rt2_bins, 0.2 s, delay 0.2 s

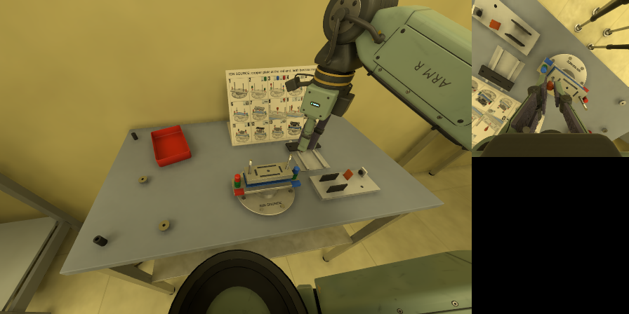R 556 -164 1061, 1 0 -100, -75 66 0, 12. Base. Head 2 45. Camera 237 2 1328, 70 2 -71, 3 -100 0

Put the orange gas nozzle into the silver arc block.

0 128 149 102 128 128 120 235 128 128 128 128 128
